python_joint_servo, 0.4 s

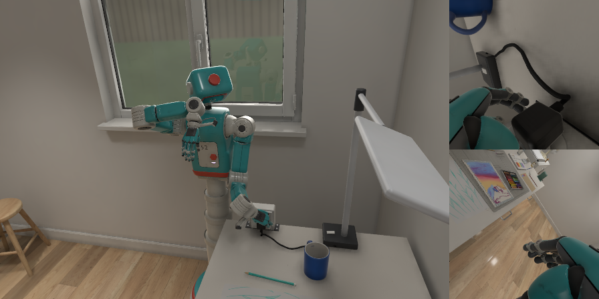R joints 120 14 -78 111 -98 102 -85, 298 29 375, 0 0 -100, 100 0 0, 63, tips 10 -8 81, 14 69 82, 3 70 83, -8 70 80, -19 69 68. L joints 17 -7 16 91 -54 -114 34, 231 246 58, -66 -9 -75, -13 -97 23, 48, tips 7 -2 82, 15 -60 82, 4 -60 82, -7 -27 44, -14 -26 39. Torso joints 368. Camera 1226 393 827, -88 -24 -41, -24 97 -6
right.servo_j([2.090, 0.249, -1.361, 1.936, -1.704, 1.788, -1.492])
right.gripper.move(0.063)
right.move_thumb(0.010, -0.008, 0.081)
right.move_index(0.014, 0.069, 0.082)
right.move_middle(0.003, 0.070, 0.083)
right.move_ring(-0.008, 0.070, 0.080)
right.move_little(-0.019, 0.069, 0.068)
left.servo_j([0.296, -0.129, 0.287, 1.589, -0.936, -1.997, 0.594])
left.gripper.move(0.048)
left.move_thumb(0.007, -0.002, 0.082)
left.move_index(0.015, -0.060, 0.082)
left.move_middle(0.004, -0.060, 0.082)
left.move_ring(-0.007, -0.027, 0.044)
left.move_little(-0.014, -0.026, 0.039)
torso.move(0.368)

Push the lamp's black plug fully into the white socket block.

right.servo_j([2.091, 0.249, -1.360, 1.936, -1.702, 1.789, -1.491])
left.servo_j([0.483, -0.120, 0.208, 1.197, -0.995, -2.016, 0.899])
left.move_thumb(0.009, -0.002, 0.082)
left.move_index(0.016, -0.061, 0.083)
left.move_ring(-0.007, -0.027, 0.043)
left.move_little(-0.014, -0.025, 0.039)
